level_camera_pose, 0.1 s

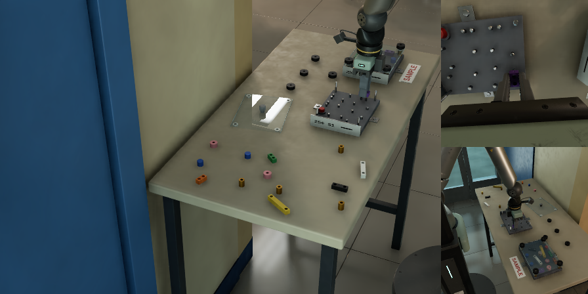R 376 1005 1724, 0 100 0, 46 0 89, 15. Camera 1849, -1 57 82, 100 3 0
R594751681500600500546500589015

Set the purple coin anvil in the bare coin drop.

R594752681500600500545500589000
